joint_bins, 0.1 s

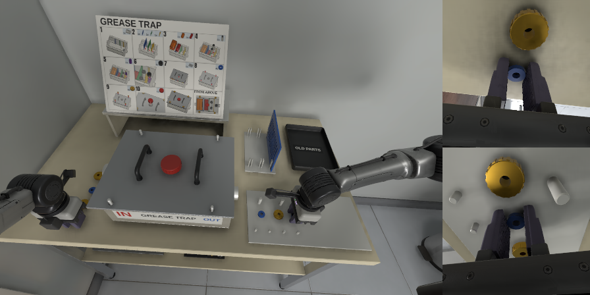R joints 63 31 -101 120 57 -81 16, 341 -82 19, 0 0 -100, 98 -20 0, 21. L joints 52 76 -81 85 83 -61 -2, 422 573 13, 0 0 -100, -20 -98 0, 21. Torso joints 379. Base. Camera 129 223 615, 65 -15 -75, -17 -98 6

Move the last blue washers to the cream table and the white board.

128 128 128 129 128 128 128 0 128 128 128 128 128 128 128 1 128 128 128 128
